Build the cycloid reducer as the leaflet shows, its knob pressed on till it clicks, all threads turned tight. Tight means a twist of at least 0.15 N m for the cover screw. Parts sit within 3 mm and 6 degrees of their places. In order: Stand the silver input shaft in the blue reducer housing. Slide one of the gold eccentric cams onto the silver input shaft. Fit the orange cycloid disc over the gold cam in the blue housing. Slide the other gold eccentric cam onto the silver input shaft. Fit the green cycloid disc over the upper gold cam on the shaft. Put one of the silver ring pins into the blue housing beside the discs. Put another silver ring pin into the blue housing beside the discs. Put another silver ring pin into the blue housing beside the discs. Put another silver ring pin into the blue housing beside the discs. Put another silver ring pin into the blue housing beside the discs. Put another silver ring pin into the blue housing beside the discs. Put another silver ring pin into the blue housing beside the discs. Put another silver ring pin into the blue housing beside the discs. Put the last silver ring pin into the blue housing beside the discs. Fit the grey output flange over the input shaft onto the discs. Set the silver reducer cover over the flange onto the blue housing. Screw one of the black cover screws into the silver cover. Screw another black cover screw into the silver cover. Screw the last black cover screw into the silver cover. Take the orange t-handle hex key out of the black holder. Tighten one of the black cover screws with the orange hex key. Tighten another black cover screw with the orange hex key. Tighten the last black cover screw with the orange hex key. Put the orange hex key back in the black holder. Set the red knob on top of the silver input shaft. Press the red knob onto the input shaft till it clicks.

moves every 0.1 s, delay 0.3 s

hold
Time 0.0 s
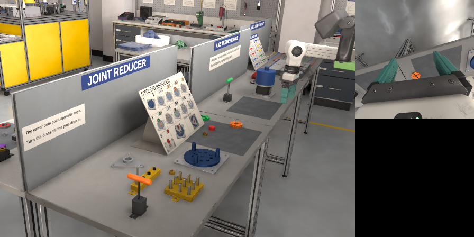C521 R634625649500600500445500417094e716573651

R500499500
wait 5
B503499502
B508498504
B513498507
B517497510
B522496513
B526495515
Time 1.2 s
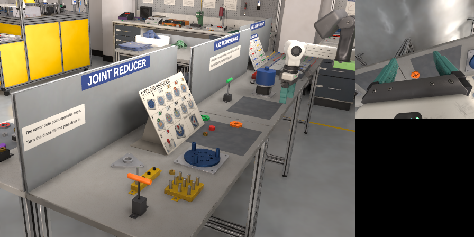C521 R632625650500600500445500416094e714573652

B530494517
B533493519
B536493520
B539493522
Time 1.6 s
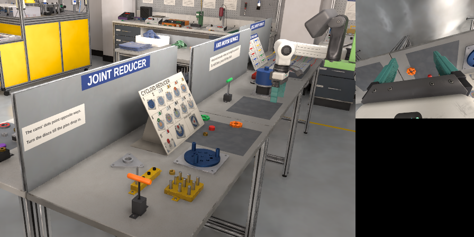C521 R620625652500600500449500414094e703573657

B540493523
B541492523
B541492523
B541492523
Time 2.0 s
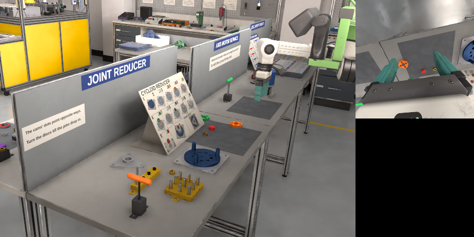C521 R601625654500600500454500411094e683573664

B540493523
B538493522
B536493520
R501499500 B533494519
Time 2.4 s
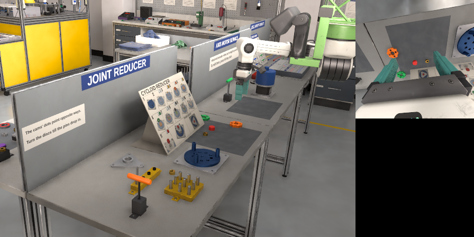C521 R578625655500600500460500408094e659573671

B530494517
B526495515
B522496512
B517497510
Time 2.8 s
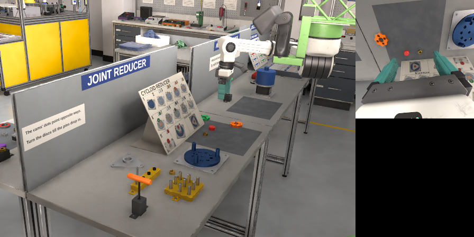C521 R558625655500600500466500406094e638573675

B512497507
B507498504
hold
hold
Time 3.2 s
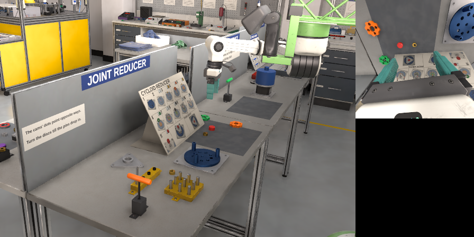C521 R546625654500600500470500405094e625573677

hold
hold
hold
R500503500e500503500
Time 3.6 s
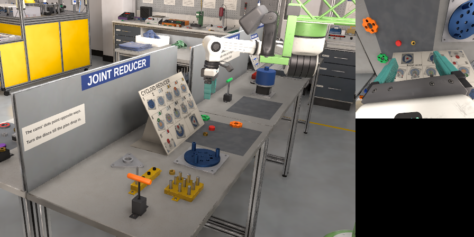C521 R544625653500600500471500404094e622573678

R500510500e500510500
R500519500e500518500
R500525500e500524500
R500526500e500525500
R501525500e500525500
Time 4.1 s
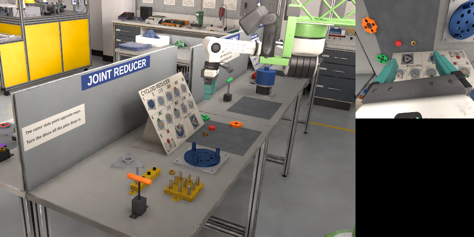C521 R544627654500600500470500404094e623575678

R501520500e500522500
R500512499e499516500
hold
R500499500
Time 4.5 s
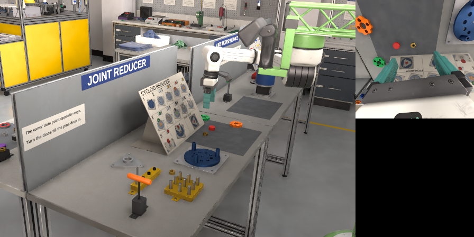C521 R544638654500600500470500404094e623585678

hold
hold
hold
R496500492500501500460
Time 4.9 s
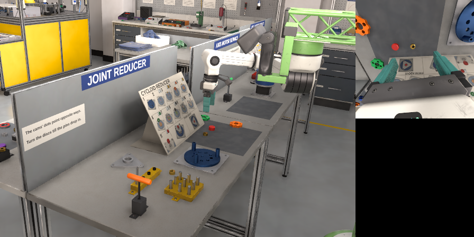C521 R544641653500600500471500404094e622589678

R491500482500502500460
R483499468500502500460
R477499458500502500500
R474499452500502500500
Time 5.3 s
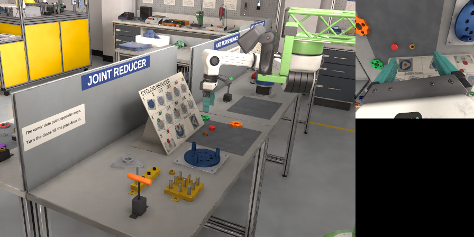C521 R543641651500600500470500405094e622589678

R474499450500502500460
R474499450500502500460
R473499449500501500460e448501484
R473499450500501500462e448502480
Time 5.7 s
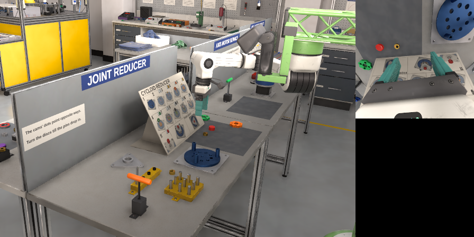C521 R533640634500600500467500406075e606589677

R473499450e450503477
R474499450499502501500
R474500450
R473501450500501500500
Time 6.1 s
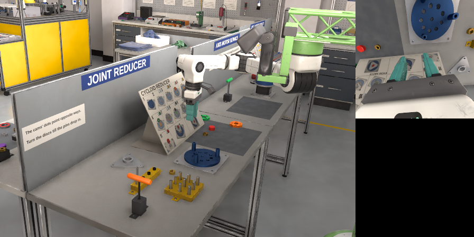C521 R522640614501600501465501406039e584588671

R473500450500501500500
R474500450
R474500450500501501500
R473500450500502501500
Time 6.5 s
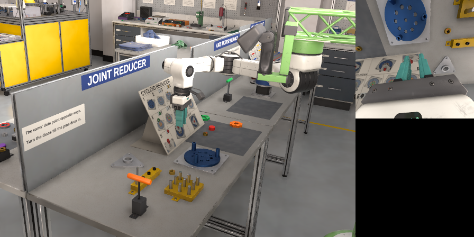C521 R510640593501600500463501407023e564588659

R473501450
R474501450e470501453
R474502449500501500500e473502451
R474502450500502500500e476501449
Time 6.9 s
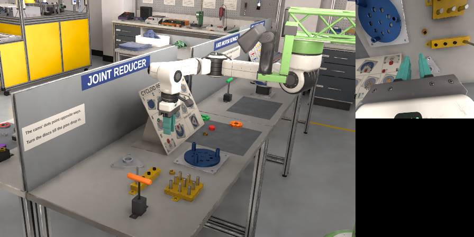C521 R498640573500600500461500408023e547587642

R473502450
R473503450499502501500
R474505451
R477507457500502501500
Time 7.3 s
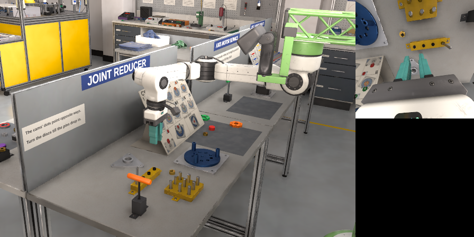C521 R487641552501600501459501409023e535587622

R481511465500502501500
R488522479500502501500
R494533492
R498539499
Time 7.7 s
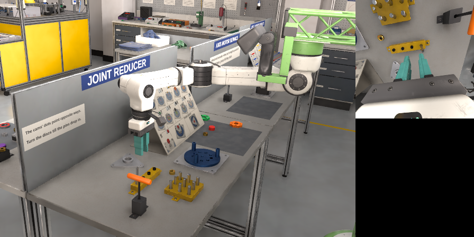C521 R476644533501600500457501410023e528587599

R500538500
R500529501
R500518501
R500507501
